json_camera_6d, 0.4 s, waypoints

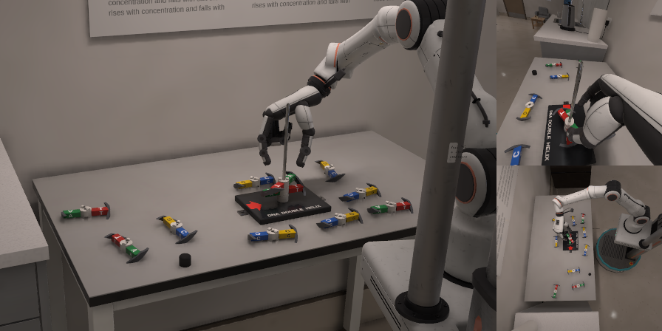R 89 -17 1794, -5 100 -3, -100 -5 -1, 39, tips 21 25 177, 21 108 178, 9 62 100, -14 58 88, -31 56 80. Camera 794, 3 -92 -38
{"arm": {"position": [0.089, -0.017, 1.794], "rotation": [0.009, -0.028, -1.000, -0.999, -0.050, -0.008], "gripper": 0.039, "thumb": [0.021, 0.025, 0.177], "index": [0.021, 0.108, 0.178], "middle": [0.009, 0.062, 0.100], "ring": [-0.014, 0.058, 0.088], "little": [-0.031, 0.056, 0.080]}}

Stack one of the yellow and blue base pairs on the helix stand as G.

{"arm": {"position": [0.063, -0.052, 1.796], "rotation": [0.260, -0.038, -0.965, -0.963, 0.058, -0.262], "gripper": 0.040, "thumb": [0.022, 0.024, 0.177], "index": [0.021, 0.109, 0.178], "middle": [0.008, 0.062, 0.105], "ring": [-0.014, 0.058, 0.093], "little": [-0.031, 0.056, 0.084]}}
